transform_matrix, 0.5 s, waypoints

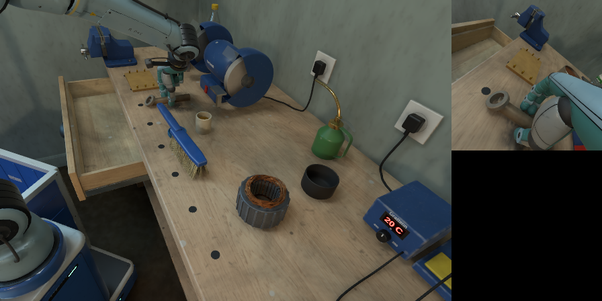R 411 549 899, 1 1 -100, -71 71 0, 34, tips 17 28 148, 26 80 150, 7 81 149, -12 49 70, -26 48 64. Camera 815 -197 1378, -18 75 -64, 95 30 9
matrix: -0.707 -0.707 0.011 0.411 -0.707 0.707 0.012 0.549 -0.016 0.000 -1.000 0.899; gripper: 0.034; thumb: 0.017 0.028 0.148; index: 0.026 0.080 0.150; middle: 0.007 0.081 0.149; ring: -0.012 0.049 0.070; little: -0.026 0.048 0.064

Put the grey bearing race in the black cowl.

matrix: -0.707 -0.707 0.003 0.411 -0.707 0.707 0.007 0.549 -0.007 0.002 -1.000 0.918; gripper: 0.046; thumb: 0.018 0.022 0.148; index: 0.028 0.088 0.150; middle: 0.008 0.088 0.149; ring: -0.012 0.048 0.079; little: -0.025 0.047 0.069
